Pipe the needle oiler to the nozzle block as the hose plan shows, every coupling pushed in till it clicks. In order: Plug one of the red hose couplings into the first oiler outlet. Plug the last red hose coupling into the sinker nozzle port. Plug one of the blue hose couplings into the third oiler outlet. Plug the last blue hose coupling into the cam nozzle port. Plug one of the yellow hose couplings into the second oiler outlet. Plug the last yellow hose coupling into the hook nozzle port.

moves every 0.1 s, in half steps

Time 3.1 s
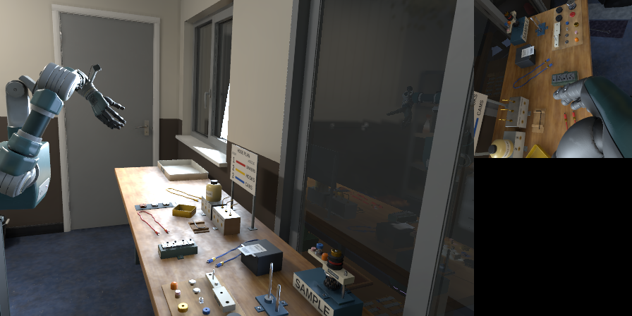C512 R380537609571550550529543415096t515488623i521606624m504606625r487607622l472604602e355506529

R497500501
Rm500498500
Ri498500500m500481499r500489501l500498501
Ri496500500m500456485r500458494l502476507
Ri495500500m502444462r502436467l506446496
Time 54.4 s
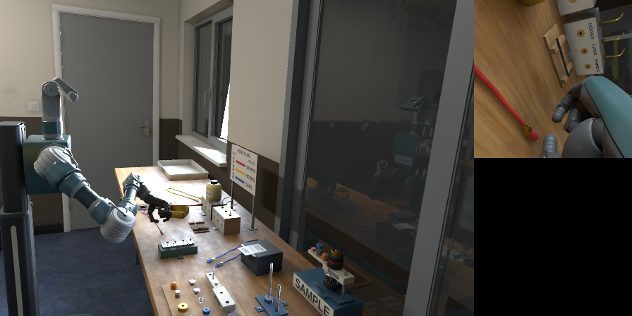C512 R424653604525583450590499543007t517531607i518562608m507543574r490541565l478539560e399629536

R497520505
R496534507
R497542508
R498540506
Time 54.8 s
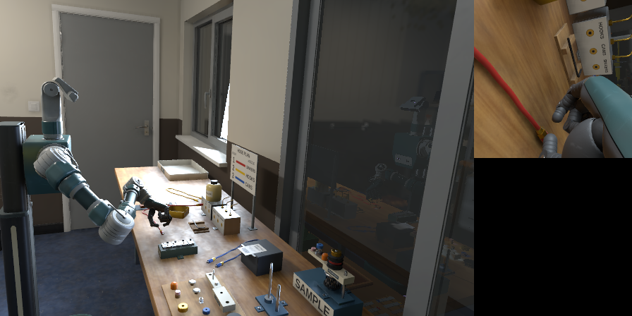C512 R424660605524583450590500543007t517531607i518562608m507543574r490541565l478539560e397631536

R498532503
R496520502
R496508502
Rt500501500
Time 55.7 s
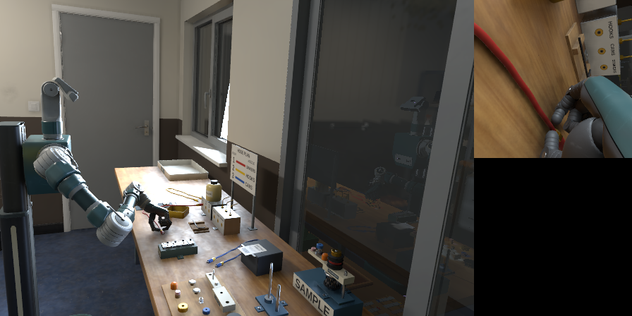C512 R424664605525583450590499543001t517535606i519559607m507543574r490541565l478539560e396633536

Ri500496501
Rt500501500i500496501
Rt500502500i500495500
Rt500503500
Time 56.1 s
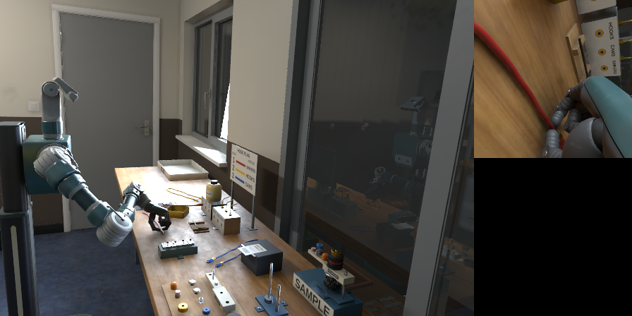C512 R424664605525583450590499544000t517536607i519556608m507543574r490541565l478539560e396633536

Rt500499500i500499500
Rt501502498i501497498m500500499l501500499
Rt501505497i501494497m500500497r500500497l501500497
Rt501507497i501493497
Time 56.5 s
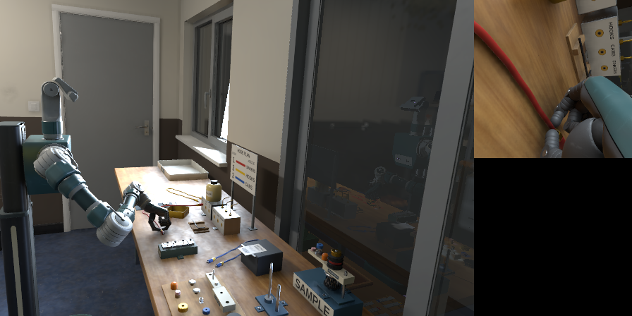C512 R424664605525583450590499544000t517536606i519555607m507543573r490541565l479539559e396633536

R496500499m500500497r500500497
R496494499m500500497r500500497l501500497
R497486501m500500497
R497480501t501506497i501494497m500500497r500500497
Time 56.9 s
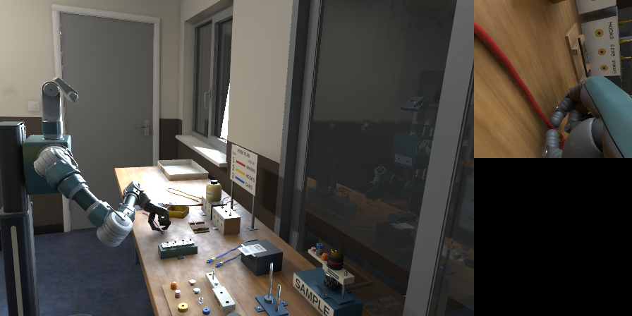C512 R424663605525583450590500544000t518537607i519555608m507544569r490541561l479539555e396632536

R496482502t501504498i501496498m500500497r500500497l500500498
Rt500503499m500500497r500501498
Rm500501498l500501499
Rt500503498l500501500
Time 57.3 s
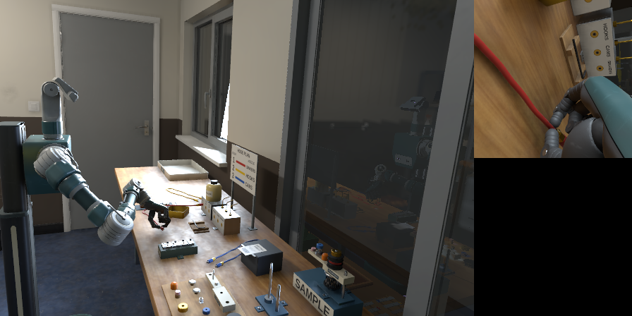C512 R424661605525583450590500544000t518537607i519554608m507544566r490541559l479540553e397632536

Rm500500501
R500490500497500498500t501505497i501495497m500500501
R500472500493498496500t501507497i501494497m500500499r499501499l500501499
R501458503489494495500m500501498l500501498e540448512
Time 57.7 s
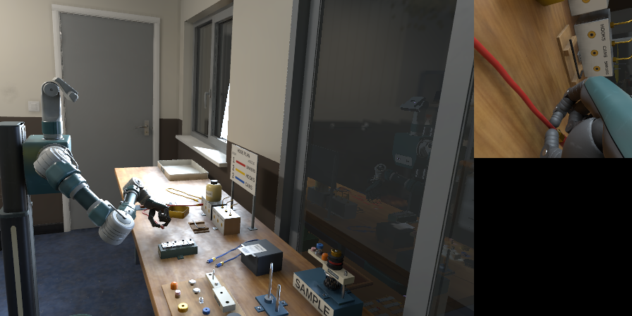C512 R424658605526581448590500545000t518537606i519554608m507544566r490541558l479541553e398631537

R502454501487492494500i501494497m500500497r500501498e563402510
R506452499486492493500t500508496i501493496m500500498r500501498e563388510
R505452496486490493500t500509495i501491495e545402508
R511436495482482491500t501510494i502490494e532414499
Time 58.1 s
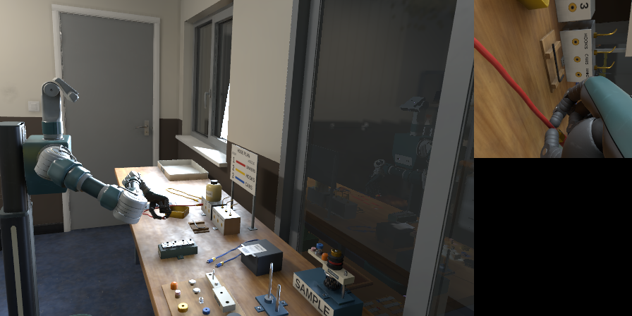C512 R426648605534574442586500551000t518537607i519554608m507544563r490543556l478541552e410610540

R522410493477470487500t501509495i502491495m500501499l500500499e520418484
R535400490475460483500t500507496i501493496e509418461
R550408485477454485500
R561426483483450486500
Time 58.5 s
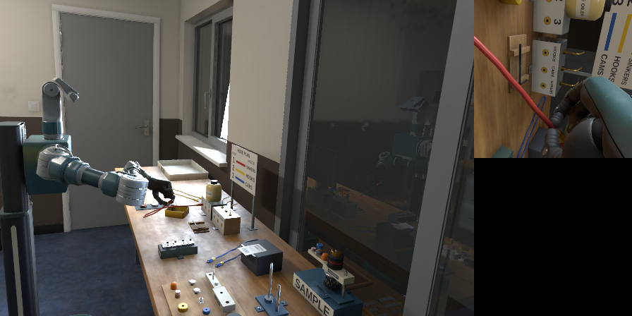C512 R432631603554561442572501569000t518537607i519554608m507545562r490543556l478541551e412593532

R568440485488446490500t500504498i501496498m500499502r500500501l501500501
R569456486491444489500m500499503r500499503l501499502
R568468487492444490500m500499505r500499504l501499503
R565484488494444494500t500505497l501499503
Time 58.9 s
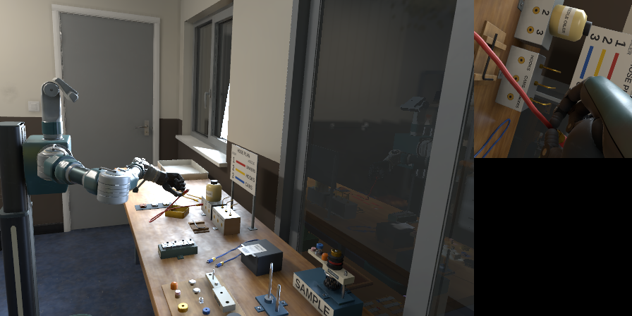C512 R450618600580549467536505593000t518537607i519554608m507544565r490542558l479541553e402586511

R562496490496444495500t500506497i501495497
R557512490498442499500i501494497l500500501
R552528494498442503500t500507496
R544532498498452506500t500508496i501493496
